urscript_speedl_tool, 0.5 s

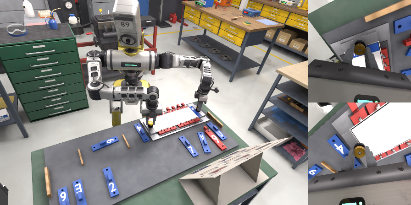R 35 789 781, 0 100 0, 99 0 14, 28. L 346 790 944, 0 100 0, -10 0 -99, 28. Base. Camera 860, 4 63 77, 100 -7 0

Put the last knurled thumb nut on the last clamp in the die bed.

speedl(in_tool([0.000, 0.000, 0.001, 0.00, -0.01, 2.19]), a=5) # right
rq_move(255) # right
speedl(in_tool([-0.002, 0.001, 0.000, 0.01, 0.01, 2.18]), a=5) # left
rq_move(254) # left
set_base([0.000, 0.000, 0.000])
